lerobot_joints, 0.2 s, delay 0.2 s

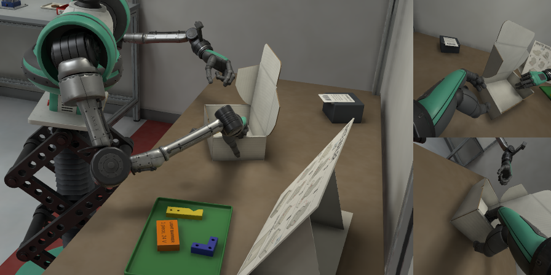R joints 22 32 -19 106 77 -71 -75, 474 -97 44, 34 25 -91, -8 97 24, 40, tips 15 19 124, 23 74 125, 6 74 125, -10 39 62, -21 39 59. L joints -6 60 9 117 104 -49 19, 438 216 141, -11 -82 -57, -99 11 3, 35, tips 15 -22 124, 24 -72 126, 6 -72 126, -10 -40 66, -21 -39 60. Torso joints 241. Base. Camera 295 -1463 748, 6 90 -44, 100 -5 4
{"right_j1.pos": 22.0, "right_j2.pos": 32.3, "right_j3.pos": -18.6, "right_j4.pos": 106.4, "right_j5.pos": 77.3, "right_j6.pos": -70.6, "right_j7.pos": -74.7, "right_grip.pos": 42, "right_thumb_x.pos": 14.6, "right_thumb_y.pos": 19.0, "right_thumb_z.pos": 123.9, "right_index_x.pos": 23.4, "right_index_y.pos": 74.3, "right_index_z.pos": 125.5, "right_middle_x.pos": 5.7, "right_middle_y.pos": 74.2, "right_middle_z.pos": 125.3, "right_ring_x.pos": -10.0, "right_ring_y.pos": 38.8, "right_ring_z.pos": 62.3, "right_little_x.pos": -21.4, "right_little_y.pos": 39.4, "right_little_z.pos": 59.1, "left_j1.pos": -6.3, "left_j2.pos": 60.4, "left_j3.pos": 8.8, "left_j4.pos": 116.8, "left_j5.pos": 104.0, "left_j6.pos": -49.4, "left_j7.pos": 19.3, "left_grip.pos": 37, "left_thumb_x.pos": 14.9, "left_thumb_y.pos": -21.9, "left_thumb_z.pos": 124.2, "left_index_x.pos": 23.6, "left_index_y.pos": -71.8, "left_index_z.pos": 125.9, "left_middle_x.pos": 6.3, "left_middle_y.pos": -72.1, "left_middle_z.pos": 125.5, "left_ring_x.pos": -10.3, "left_ring_y.pos": -40.3, "left_ring_z.pos": 66.5, "left_little_x.pos": -21.3, "left_little_y.pos": -39.2, "left_little_z.pos": 59.9, "t1.pos": 241.0, "forward.pos": 0.0, "left.pos": 0.0, "turn_left.pos": 0.0}

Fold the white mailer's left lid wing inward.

{"right_j1.pos": 30.2, "right_j2.pos": 33.1, "right_j3.pos": -20.2, "right_j4.pos": 107.2, "right_j5.pos": 77.3, "right_j6.pos": -78.8, "right_j7.pos": -64.4, "right_grip.pos": 42, "right_thumb_x.pos": 14.8, "right_thumb_y.pos": 19.9, "right_thumb_z.pos": 123.9, "right_index_x.pos": 23.4, "right_index_y.pos": 74.3, "right_index_z.pos": 125.5, "right_middle_x.pos": 5.6, "right_middle_y.pos": 73.6, "right_middle_z.pos": 124.7, "right_ring_x.pos": -10.1, "right_ring_y.pos": 38.5, "right_ring_z.pos": 72.0, "right_little_x.pos": -20.9, "right_little_y.pos": 39.5, "right_little_z.pos": 59.2, "left_j1.pos": -6.8, "left_j2.pos": 60.4, "left_j3.pos": 9.3, "left_j4.pos": 117.1, "left_j5.pos": 104.0, "left_j6.pos": -49.5, "left_j7.pos": 19.3, "left_grip.pos": 37, "left_thumb_x.pos": 15.0, "left_thumb_y.pos": -21.9, "left_thumb_z.pos": 124.3, "left_index_x.pos": 23.6, "left_index_y.pos": -71.8, "left_index_z.pos": 125.9, "left_middle_x.pos": 7.1, "left_middle_y.pos": -72.0, "left_middle_z.pos": 125.1, "left_ring_x.pos": -10.4, "left_ring_y.pos": -40.5, "left_ring_z.pos": 66.3, "left_little_x.pos": -20.6, "left_little_y.pos": -39.2, "left_little_z.pos": 59.1, "t1.pos": 240.5, "forward.pos": 0.0, "left.pos": 0.0, "turn_left.pos": 0.0}
